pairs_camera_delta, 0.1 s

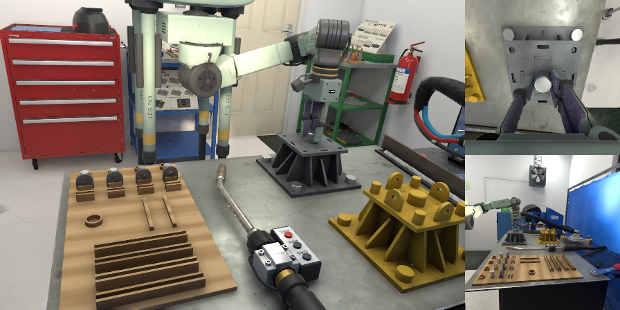R 214 -59 913, -8 91 40, -35 -40 84, 31. Base. Camera 432, 8 -91 -40

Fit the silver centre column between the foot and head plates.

position x=-1 y=+2 z=+1 rotation rx=-0.1 ry=+0.0 rz=+0.0 grip=-31 | base forward=+0 left=+0 turn_left=+0.0
